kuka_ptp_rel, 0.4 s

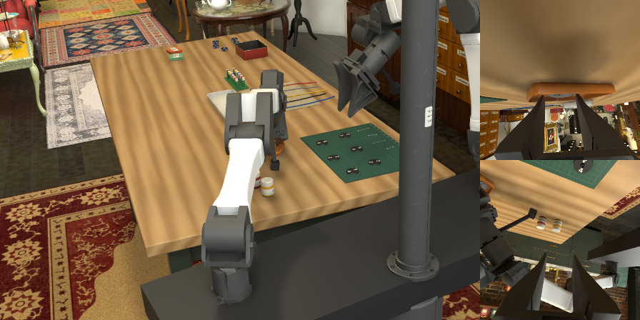R joints 4 12 100 60 40 -88, 405 -171 965, 3 77 -63, -99 -5 -11, 36. L joints 35 78 29 23 103 11, 638 -73 817, 74 -24 -62, 32 95 0, 43. Camera -771 611 1526, 83 -35 -43, -43 -90 -9

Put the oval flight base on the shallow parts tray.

R: GRIP(35.7)
L: PTP_REL {A1 0.00, A2 -2.74, A3 4.47, A4 -0.63, A5 0.00, A6 0.00}
